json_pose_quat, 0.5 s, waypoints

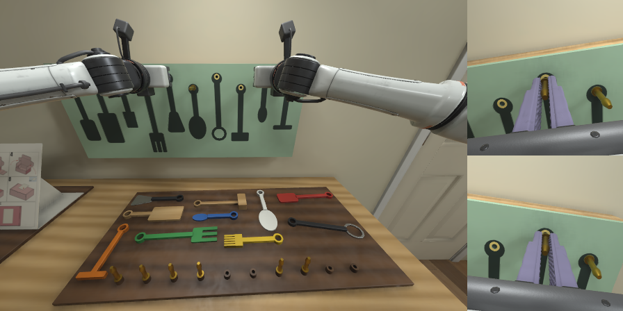R 744 -122 489, 100 2 0, 2 -100 0, 11. L 743 224 490, 100 0 0, 0 -100 0, 11. Base. Head -1 27. Camera 162 -1 491, 89 -1 -45, -1 -100 0
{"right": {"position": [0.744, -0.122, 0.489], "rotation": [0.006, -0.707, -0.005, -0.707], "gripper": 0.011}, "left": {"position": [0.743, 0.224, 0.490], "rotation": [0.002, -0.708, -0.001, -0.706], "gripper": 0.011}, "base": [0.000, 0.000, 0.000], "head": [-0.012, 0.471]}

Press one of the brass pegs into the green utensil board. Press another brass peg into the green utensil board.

{"right": {"position": [0.753, -0.121, 0.489], "gripper": 0.000}, "left": {"position": [0.753, 0.223, 0.490], "gripper": 0.000}}
